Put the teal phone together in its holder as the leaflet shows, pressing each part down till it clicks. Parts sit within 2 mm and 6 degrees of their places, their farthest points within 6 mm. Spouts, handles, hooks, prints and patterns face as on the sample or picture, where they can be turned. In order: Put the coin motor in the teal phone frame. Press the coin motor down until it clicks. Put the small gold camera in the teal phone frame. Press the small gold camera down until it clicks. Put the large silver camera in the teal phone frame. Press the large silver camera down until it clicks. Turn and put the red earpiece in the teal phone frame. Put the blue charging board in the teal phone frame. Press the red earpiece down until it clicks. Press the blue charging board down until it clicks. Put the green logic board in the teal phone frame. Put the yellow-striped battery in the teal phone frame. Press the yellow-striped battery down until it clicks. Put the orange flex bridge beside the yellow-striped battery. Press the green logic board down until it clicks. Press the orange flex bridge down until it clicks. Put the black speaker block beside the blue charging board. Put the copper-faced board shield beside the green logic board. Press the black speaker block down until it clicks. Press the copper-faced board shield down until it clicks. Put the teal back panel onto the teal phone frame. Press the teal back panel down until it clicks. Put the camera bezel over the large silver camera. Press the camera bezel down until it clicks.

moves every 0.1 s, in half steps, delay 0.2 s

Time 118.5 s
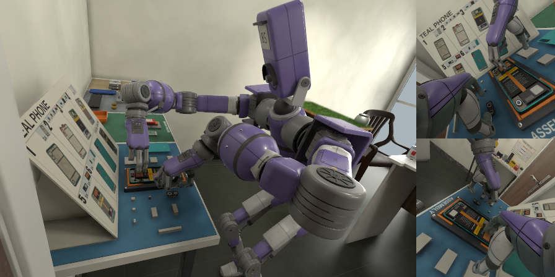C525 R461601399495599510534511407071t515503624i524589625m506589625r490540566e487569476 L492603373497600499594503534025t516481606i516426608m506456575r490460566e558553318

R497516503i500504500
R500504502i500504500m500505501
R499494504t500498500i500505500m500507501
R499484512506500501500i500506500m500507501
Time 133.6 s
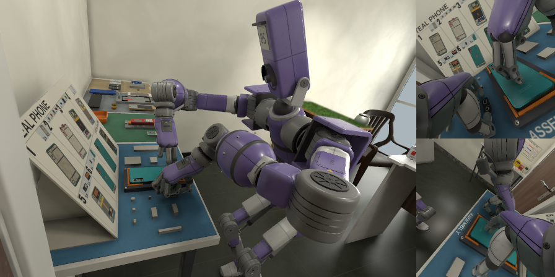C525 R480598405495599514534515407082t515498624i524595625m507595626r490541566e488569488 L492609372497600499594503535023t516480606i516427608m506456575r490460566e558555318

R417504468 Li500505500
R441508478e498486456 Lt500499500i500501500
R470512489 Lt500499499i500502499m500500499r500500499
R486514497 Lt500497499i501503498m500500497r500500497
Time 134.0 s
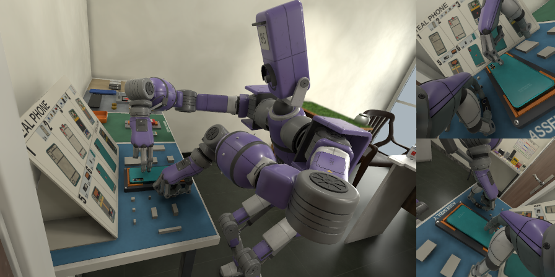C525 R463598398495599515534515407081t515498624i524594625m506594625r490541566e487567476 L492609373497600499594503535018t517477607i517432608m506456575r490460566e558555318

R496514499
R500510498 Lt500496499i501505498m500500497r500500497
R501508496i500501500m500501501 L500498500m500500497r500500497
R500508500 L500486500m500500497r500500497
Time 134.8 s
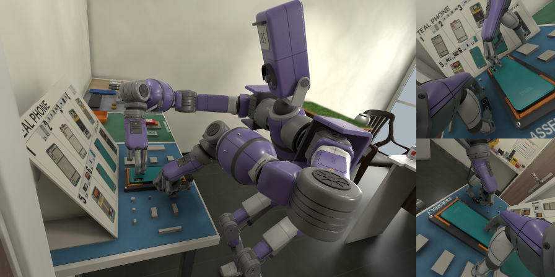C525 R460600397494599513534514407080t515498624i524594626m507594625r490541566e487566473 L491606373497600499594503535017t517476607i517432608m506456568r490460560e558554318

R499468504 L406496525
R495468521i500500501m500499500 L413504523m500499498r500499498
R491476537 L423504521
R491486537 L445504514
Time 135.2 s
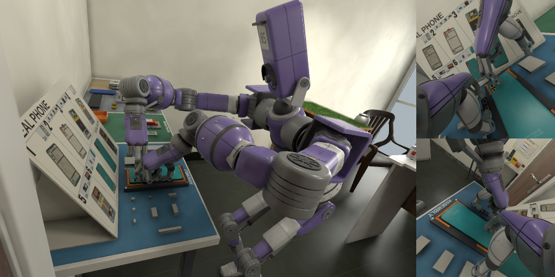C525 R460595398494599514534515407082t515498624i524595625m506596625r490541566e486565473 L475603377498600499594502535017t517476607i517432608m506456566r490459559e548552325

R494496525i500499500 L467502509
R497500512 L485500503
hold
R500500500
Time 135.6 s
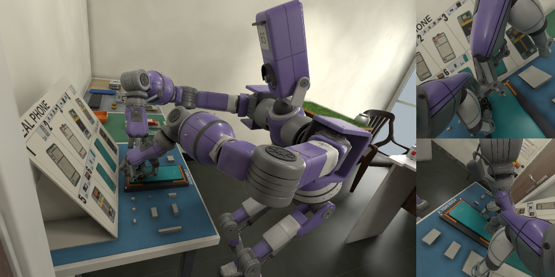C525 R458593405494599514534515407081t515498624i524595626m506595625r490541566e486564478 L465603379498600499594503535018t517476607i517432608m506455564r490458557e541553332

hold
L500502498
L500508498500504500500
L500512498500506498500
L500514500
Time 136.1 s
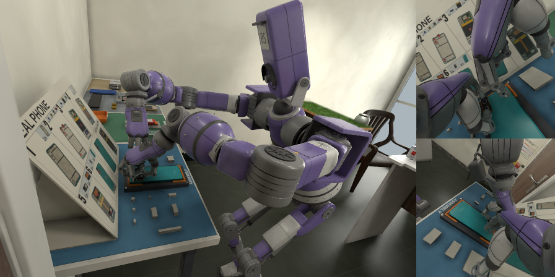C525 R458593405494599514534516407081t515498624i524594626m506595625r490541566e486564478 L465603379497600499594503535018t517476607i517432608m506455564r490458557e541553332

L500510500t499498499i500504499
L500506500t500499500i500501500
Lt500501500i500499500
Lt500502500i500498500
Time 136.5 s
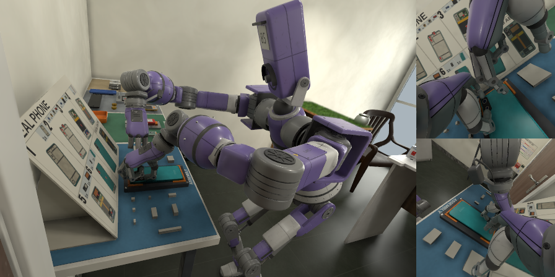C525 R458593405494599514534516407081t515498624i524594626m506595625r490541566e486564478 L465606379498600499595502532018t517476607i517431608m506455564r490458557e541554332

Lt500503500i500497500
Lt500503500i500497500
Lt500504500i500497500
hold
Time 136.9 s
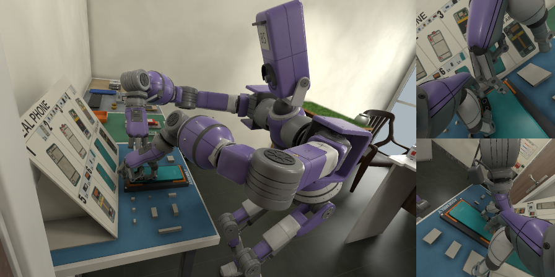C525 R458593405494599514534516407081t515498624i524594626m506595625r490541566e486564478 L465606379498600499595502532021t517478606i517429608m506455564r490458557e541555332

L500498500t499503500
L500486500e502488499
R500500498 L500470500t499503501i499496500m500500502r500501502e502478500
R504500484 L502452499t498507506i498491505m500501505r500501505e504474499
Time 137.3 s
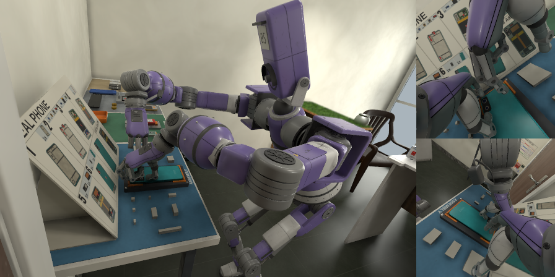C525 R458593405494599514534516407081t515498624i524594626m506595625r490541566e486564478 L465606379498600499595502532025t517482606i517427608m506455564r490458557e541554332

R506502466 L507446489t499511513i498486514m500500506r500502506e512470493
R508504447 L524458458t499512515i499490514m500500506r500501506
R510504439 L544476426i500496509m500500505
R510504447500498500500 L559490407i500498504r500500503
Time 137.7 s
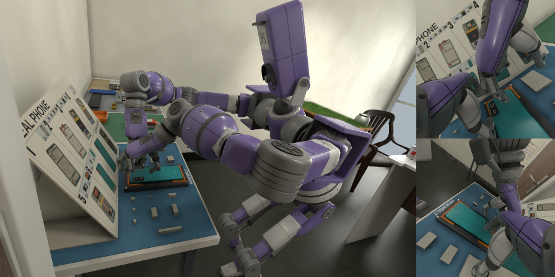C525 R459593400494599515534516407081t515498624i524594626m506595625r490541566e486563475 L466596378498600499595502532040t515491616i515415618m506456570r490460562e542550331

R506502466 L559494405t500500501
R501500486 L556496410e587502444
Re500492502 L548498425
L535498447m500500501
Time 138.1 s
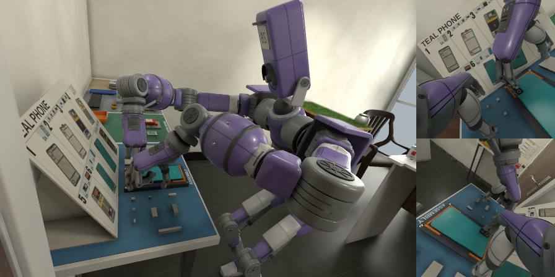C525 R461594391495599515535516408081t515498624i524594626m506595625r490541566e487563466 L477594359498600499595502532047t515496623i515411624m506456574r490460566e557550319

L520498468
L508500485
hold
L500500500
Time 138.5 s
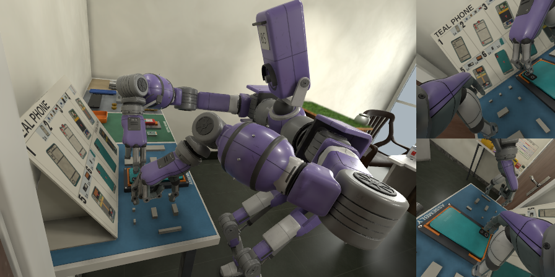C525 R461594391494599515535516408081t515498624i524594626m506595625r490541566e487562466 L484594349498600499595502532047t515496623i515411624m506456574r490460566e569550313

hold
R500502500
R500512500
R500522500
R500522500
R498518500
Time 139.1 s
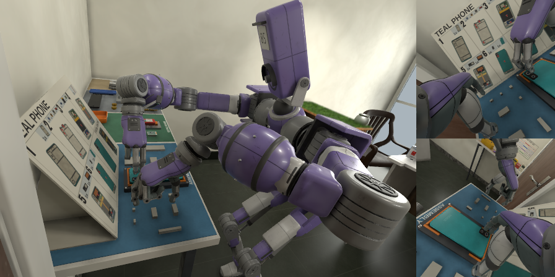C525 R461595391494599514535516408081t515498624i524594626m506595625r490541566e487562466 L484594349498600499595502532047t515496623i515411624m506456575r490460566e569550313

R500514500
R500514500
R500516502
R500522502m501500500
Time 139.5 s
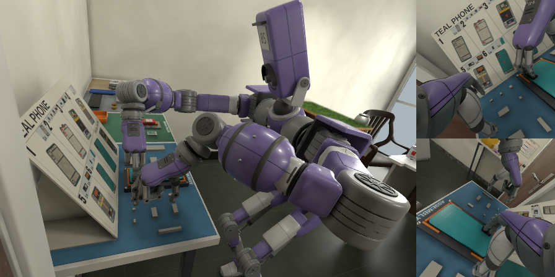C525 R461599391494599514535515408081t515498624i524594626m506595625r490541566e487564467 L484594349498600499595502532047t515496623i515411624m506456575r490460566e569550313

R500528502m501501501
R498534501
R498536501
R500536502
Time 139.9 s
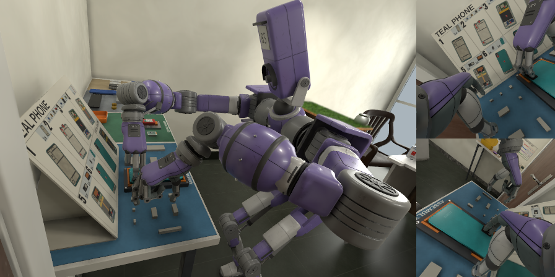C525 R461599391495599512535513407080t515498624i524594626m506594624r490541566e487566468 L484593349498600499595502532047t515496623i515411624m506456575r490460566e569550313

Ri499502499m501503501
Ri499503499m501504501
R499524504
R499514504i499504500m501505501
